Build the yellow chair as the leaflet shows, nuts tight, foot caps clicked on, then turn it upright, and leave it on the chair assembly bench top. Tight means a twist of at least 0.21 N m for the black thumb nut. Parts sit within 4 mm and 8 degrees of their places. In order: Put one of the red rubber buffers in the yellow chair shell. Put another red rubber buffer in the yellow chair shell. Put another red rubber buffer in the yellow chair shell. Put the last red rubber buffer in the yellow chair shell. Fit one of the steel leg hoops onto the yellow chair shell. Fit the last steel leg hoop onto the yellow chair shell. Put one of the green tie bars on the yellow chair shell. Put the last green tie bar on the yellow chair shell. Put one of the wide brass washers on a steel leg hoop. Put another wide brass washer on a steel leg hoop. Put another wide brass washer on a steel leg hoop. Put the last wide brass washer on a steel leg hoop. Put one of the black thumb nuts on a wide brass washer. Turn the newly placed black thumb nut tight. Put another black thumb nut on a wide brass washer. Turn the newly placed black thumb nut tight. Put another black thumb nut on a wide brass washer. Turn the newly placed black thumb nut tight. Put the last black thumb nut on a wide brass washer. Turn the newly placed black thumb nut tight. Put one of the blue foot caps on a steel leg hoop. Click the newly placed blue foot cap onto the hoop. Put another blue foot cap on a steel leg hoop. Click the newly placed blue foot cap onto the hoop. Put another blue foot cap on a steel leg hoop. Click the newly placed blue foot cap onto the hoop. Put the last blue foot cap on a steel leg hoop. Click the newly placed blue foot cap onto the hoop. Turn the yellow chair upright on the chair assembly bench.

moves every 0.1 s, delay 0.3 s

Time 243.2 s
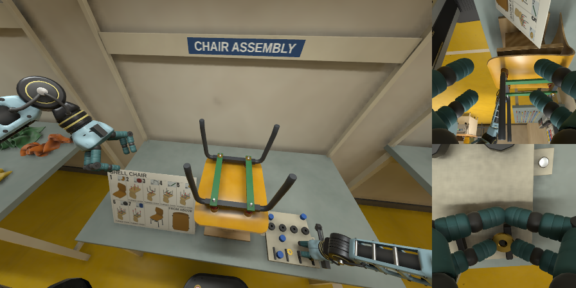C544 R602694280502599512598500480000t519494609i519507609m481514609r481485609e621572244 L430582319544589489525500597053t519535617i519465618m481465618r481535618e374551258

R500496499
R500492499
R500487499m500498499
R500484499
R500479499
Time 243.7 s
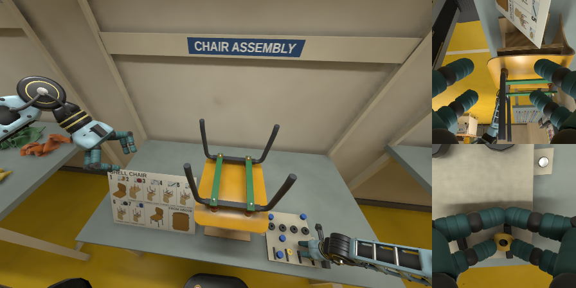C544 R602694280502599512598500480000t519494609i519507609m481513608r481485609e621572244 L430583319544589489525500597053t519535617i519465618m481465618r481535618e374551258

R500475500
R500473500
R500474500t500501499
R500482499
R500490499
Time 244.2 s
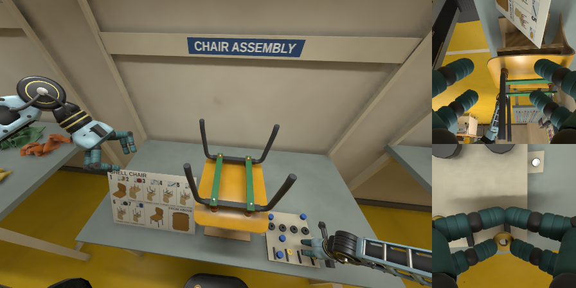C544 R602686280503599512598500480000t519494609i519507609m481513608r481486609e623568240 L430582319544589489525500597053t519535617i519465618m481465618r481535618e374551258

R500496499
hold
hold
hold
R499494500
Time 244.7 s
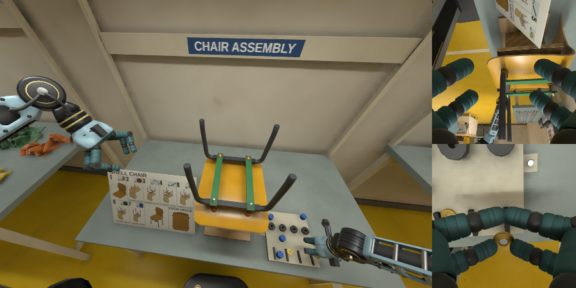C544 R602680280503599512598500480000t519494609i519507609m481513608r481486609e625564235 L430582319544589489525500597053t519535617i519465618m481465618r481535618e374551258

R499487501500501500500i500499499
R497479506500502500500
R495474511500503500500
R493470515500504500500
R491468517500505500500
R491467519500505500500
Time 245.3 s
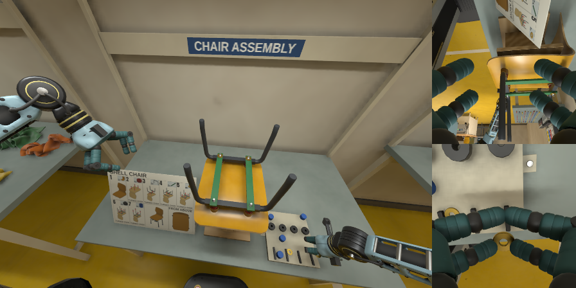C544 R601677280503599512598500479000t519494609i519507609m481513608r481486609e625562234 L430582319544589489525500597053t519535617i519465618m481465618r481535618e374551258

R491466519500505500500
R491466519499505500500
R491466518499505500500
R490466518499505500500
R489466518500505500500
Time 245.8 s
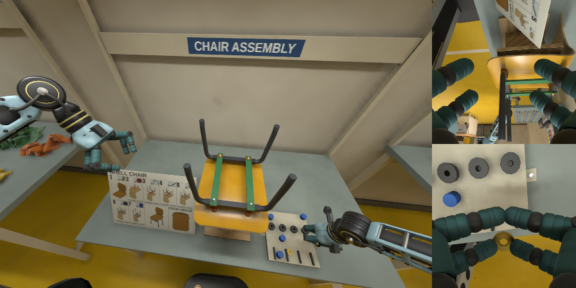C544 R598665287503599512596500473000t519494609i519508609m481513608r481486609e626559231 L430583319544589489525500597053t519535617i519465618m481465618r481535618e374551258

R489466517500505500500
R488466516500505500500
R487466515500505501500
R485466515500505501500
R484466514500504500500
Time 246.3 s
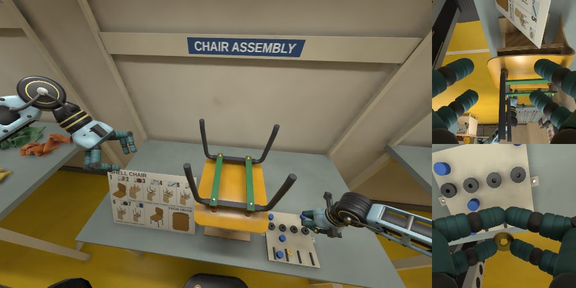C544 R595651295504599511594500466000t519494609i519508609m481513608r481486609e626558232 L430582319544589489525500597053t519535617i519465618m481465618r481535618e374551258

R483466513500504500500
R482466513500504500500
R482466512500504500500e498494517
R481467511499504500500e498492519
R481467511499504500500
